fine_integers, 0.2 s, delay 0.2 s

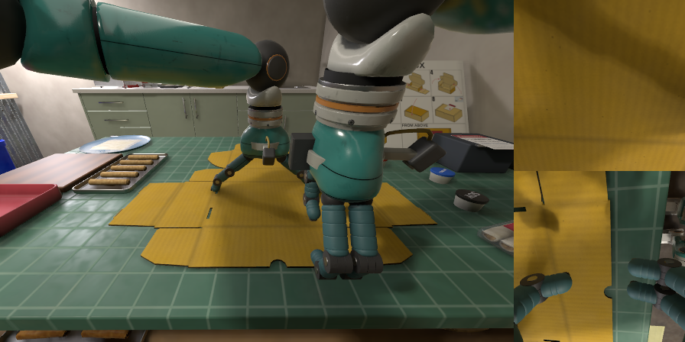R 373 -76 41, 11 0 -99, -99 0 -11, 48, tips 0 -33 130, 12 32 130, -12 32 130. L 545 -16 -4, 5 -1 -100, 1 100 -1, 126, tips 0 102 125, 12 -103 128, -12 -103 128. Base. Head 0 26. Camera 193 0 218, 90 0 -43, 0 -100 0
37293,-7574,4087,-21652,21609,-1219,4772,0,-3269,12971,1151,3213,13021,-1152,3214,13021,54542,-1588,-353,146,30936,-155,12610,0,10186,12536,1152,-10326,12774,-1151,-10345,12763,0,0,0,0,4492

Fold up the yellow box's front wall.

37957,-7816,1553,-21590,21545,-1348,4810,0,-3280,13029,1152,3241,13030,-1151,3241,13030,54444,-1555,-1841,140,31014,-145,12610,0,10149,12572,1151,-10047,12959,-1151,-10167,12934,-26,-18,-4,20,4478
